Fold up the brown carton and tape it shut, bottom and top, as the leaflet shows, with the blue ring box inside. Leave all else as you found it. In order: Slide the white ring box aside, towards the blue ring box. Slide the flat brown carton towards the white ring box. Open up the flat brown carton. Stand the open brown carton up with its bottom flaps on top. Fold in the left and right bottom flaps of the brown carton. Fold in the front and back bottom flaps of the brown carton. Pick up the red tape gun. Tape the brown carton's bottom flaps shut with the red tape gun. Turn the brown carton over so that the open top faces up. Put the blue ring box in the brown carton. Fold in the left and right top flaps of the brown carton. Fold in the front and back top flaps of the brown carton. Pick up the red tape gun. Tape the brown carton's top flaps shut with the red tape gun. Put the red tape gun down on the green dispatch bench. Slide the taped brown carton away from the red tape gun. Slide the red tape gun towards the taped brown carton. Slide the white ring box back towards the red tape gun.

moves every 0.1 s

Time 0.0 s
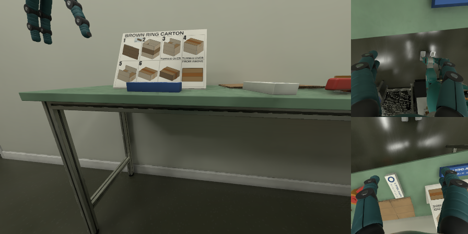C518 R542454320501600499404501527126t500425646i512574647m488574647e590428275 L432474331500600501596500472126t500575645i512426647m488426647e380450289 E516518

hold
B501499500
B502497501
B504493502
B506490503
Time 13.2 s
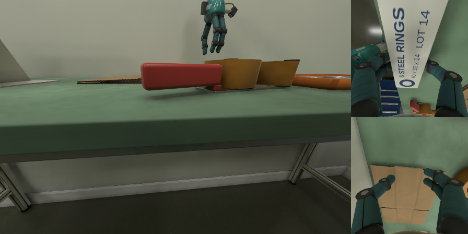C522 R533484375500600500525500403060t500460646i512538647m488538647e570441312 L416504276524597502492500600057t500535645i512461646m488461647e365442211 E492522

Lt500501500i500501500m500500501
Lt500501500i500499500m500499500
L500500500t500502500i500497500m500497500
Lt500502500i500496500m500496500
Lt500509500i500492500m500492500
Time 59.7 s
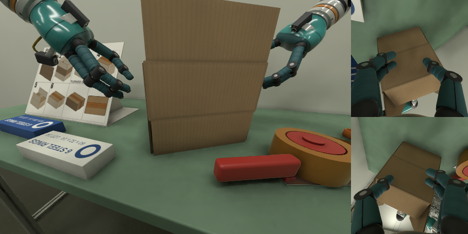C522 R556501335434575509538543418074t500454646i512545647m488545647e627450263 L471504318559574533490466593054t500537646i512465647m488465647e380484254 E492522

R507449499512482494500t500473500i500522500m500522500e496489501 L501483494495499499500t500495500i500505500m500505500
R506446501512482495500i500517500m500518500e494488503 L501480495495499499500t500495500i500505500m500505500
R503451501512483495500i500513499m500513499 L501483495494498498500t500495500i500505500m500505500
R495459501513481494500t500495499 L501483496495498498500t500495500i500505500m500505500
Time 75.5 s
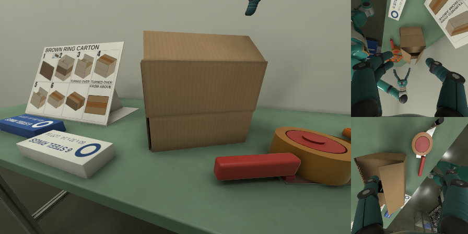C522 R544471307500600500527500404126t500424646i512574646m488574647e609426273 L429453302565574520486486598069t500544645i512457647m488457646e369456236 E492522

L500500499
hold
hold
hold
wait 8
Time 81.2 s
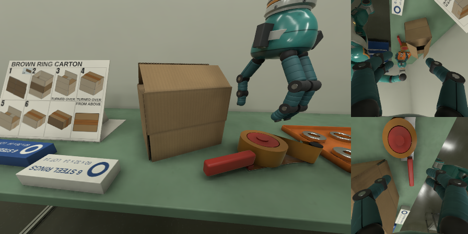C522 R544518307500600500527500404074t500451646i512542646m488543646e612459275 L429458301565574520486486598069t500544645i512457647m488457646e373460233 E492522

Ri500504500m500503500
Ri500502500m500502500
R500500500i500502500
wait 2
R498520499
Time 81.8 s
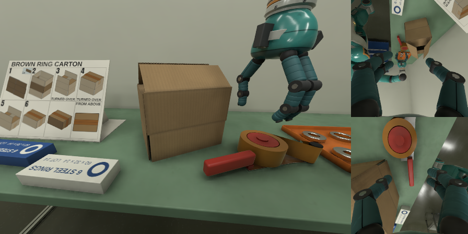C522 R544519307500600501527501404075t500453646i512545647m488545647e612459275 L429458301565574520486486598069t500544645i512457647m488457646e373460233 E492522

R496539498500499500500
R496545497e497518505
R496540498500499500500
R497534498
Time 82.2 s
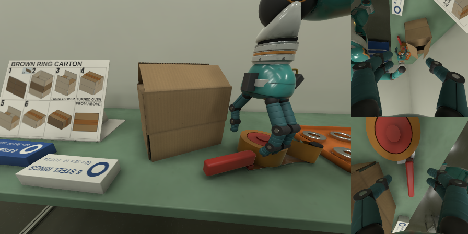C522 R542537305500600500528500404075t500453646i512545647m488545647e610467277 L429458301565574520486486598069t500544645i512457647m488457646e373460233 E492522

R499529499
R500526500
R500524500
R500515500
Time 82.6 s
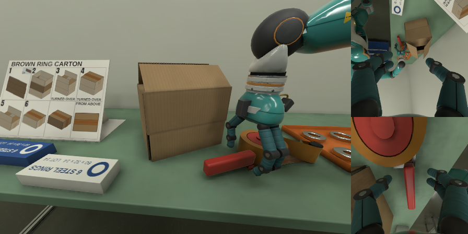C522 R542547305500600500528500404075t500453646i512545647m488545647e610473278 L429458301565574520486486598069t500544645i512457647m488457646e373460233 E492522

hold
hold
hold
Rt500504499i500496500m500496500
Ri500495500m500495500
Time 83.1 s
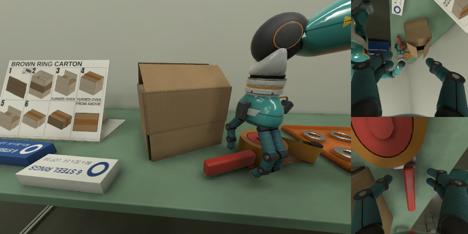C522 R542549305500600500528500404071t500455645i512544647m488544647e610474278 L429458301565574520486486598069t500544645i512457647m488457646e373460233 E492522

Rt500504500i500495500m500495500
Rt500505500i500495500m500495500
Rt500505500i500495500m500495500
Rt500505500i500495500m500495500
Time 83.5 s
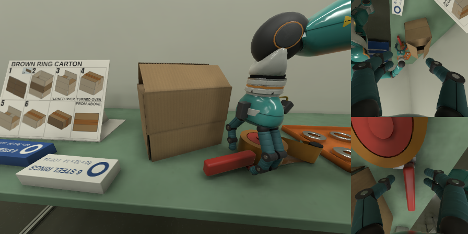C522 R542548305500600500528500404061t500460645i512538647m488539647e610474278 L429458301565574520486486598069t500544645i512457647m488457646e373460233 E492522

Rt500505500i500495500m500495500
Rt500505500i500495500m500495500
Rt500505500i500495500m500495500
Rt500505500i500495500m500495500
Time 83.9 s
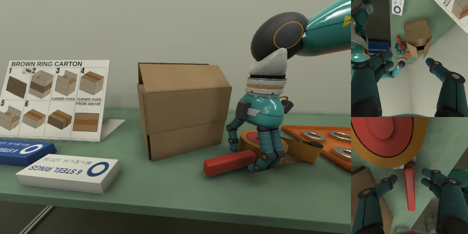C522 R542548305500600500528500404049t500466645i512532647m488532647e610474278 L429458301565574520486486598069t500544645i512457647m488457646e373460233 E492522

Rt500505500i500495500m500495500
Rt500505500i500495500m500495500
Rt500505500i500495500m500495500
Rt500505500i500495500m500495500
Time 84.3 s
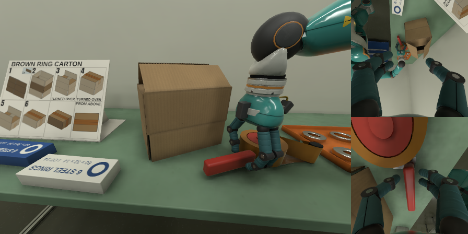C522 R542548305500600500528500404037t500472645i512527647m488527647e610474278 L429458301565574520486486598069t500544645i512457647m488457646e373460233 E492522

Rt500505500i500495500m500495500
Rt500505500i500495500m500495500
Rt500505500i500495500m500495500
Rt500505500i500495500m500495500
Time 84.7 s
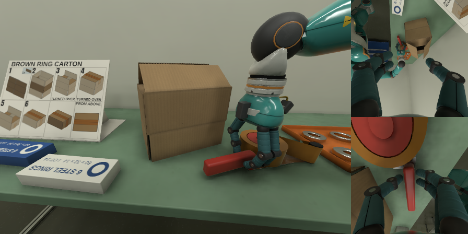C522 R542548305500600500528500404025t500478645i512521647m488521647e610474278 L429458301565574520486486598069t500544645i512457647m488457646e373460233 E492522

Rt500505500i500495500m500495500
Rt500505500i500495500m500495500
Rt500502500i500495500m500495500
Rt500505498i500496498m500496498
Rt500518492i500486494m500486494
Rt500530484i500478490m500478490
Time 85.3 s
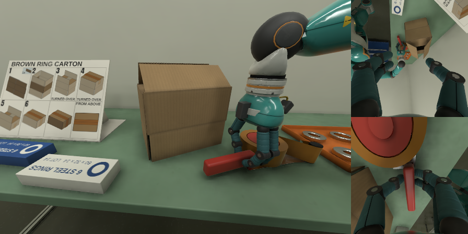C522 R542549305500600500528500404017t500482645i512516646m488517646e610474278 L429458301565574520486486598069t500544645i512457647m488457646e373460233 E492522

Rt500533481i500475488m500475488
Ri500475488m500475488
Rt500531482
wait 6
R498499497500508500500
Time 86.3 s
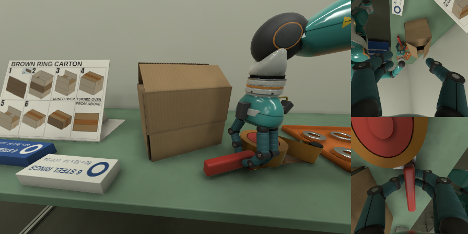C522 R542549305500600500527500404015t500484645i512516646m488516646e609474278 L429458301565574520486486598069t500544645i512457647m488457646e373460233 E492522

R497498493500516500500
R499498492500519500500
R502498494500519500500
R505499495500518500500
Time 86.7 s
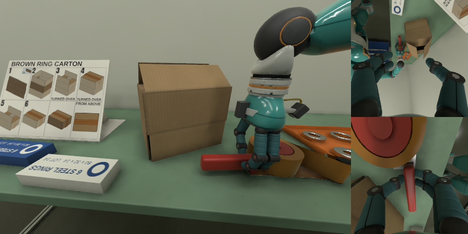C522 R542548302500600500499500400015t500484645i512516646m488516646e610474277 L429458301565574520486486598069t500544645i512457647m488457646e373460233 E492522

R509499497500518500500
R512499498500519500500
R515500499500519500500
R518500502500518500500e512493490
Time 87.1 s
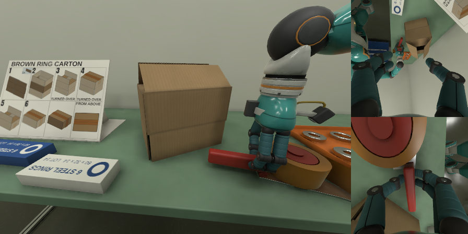C522 R547548302500600500475500403015t500484645i512516646m488516646e614474274 L429458301565573520486486598069t500544645i512457647m488457646e373460233 E492522

R520499504500518500500
R520499505500519500500
R520500506500519500500
R519499508501518500500
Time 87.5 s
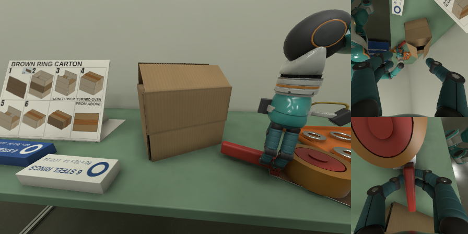C522 R555548304500600500449499414015t500484645i512516646m488516646e619471269 L429458301565573520486486598069t500544645i512457647m488457646e373460233 E492522

R517499510501518500500
R515499512500519500500
R511499512500518500500
R508499513500518500500
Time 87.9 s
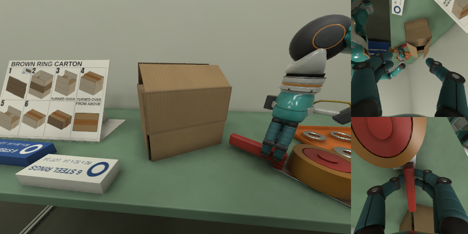C522 R562548309499600500425499434015t500484645i512516646m488516646e622471267 L429458301565574520486486598069t500544645i512457647m488457646e373460233 E492522

R506499514500519500500
R504499515500519500500
R502499516500518500500
R500499517500518500500
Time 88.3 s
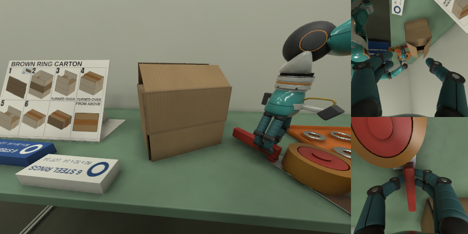C522 R564548316499600500409499458015t500484645i512516646m488516646e620472269 L429458301565574520486486598069t500544645i512457647m488457646e373460233 E492522

R500499517500519500500
R501499517500519499500
R503499517500518499500
R504499517500518500500
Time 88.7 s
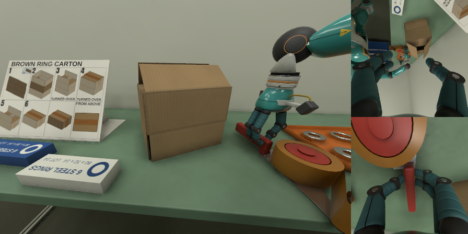C522 R565548323500600500402500482015t500484645i512516646m488516646e617473272 L429458301565574520486486598069t500544645i512457647m488457646e373460233 E492522

R505500517501518500500
R507500517501518500500e494498505
R507500516500517500500
R504499510500511500500
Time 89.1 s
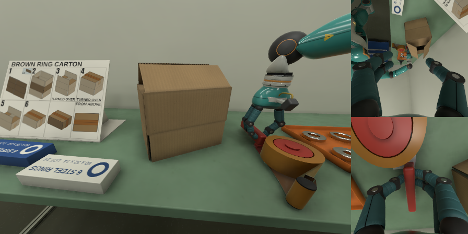C522 R568549331499600500401499511015t500484645i512516646m488516646e614473274 L429458301565574520486486598069t500544645i512457647m488457646e373460233 E492522

hold
hold
hold
R498493508504499507500
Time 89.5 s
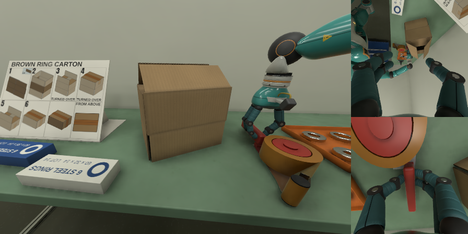C522 R567548331498600501401498512015t500484645i512516646m488516646e614474274 L429458301565574520486486598069t500544645i512457647m488457646e373460233 E492522

R496487517508499514500
R497483522510500515500
R499482523511500515500
R503482523512500515500
